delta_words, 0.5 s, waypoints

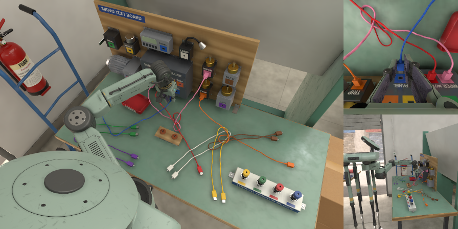R -64 922 726, 10 98 20, -90 0 45, 17. Base. Camera 1008, -5 83 56, 100 6 0

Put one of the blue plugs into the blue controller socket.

R right 12 away 23 tipnear 2 tipleft 1 close 17 B500500500
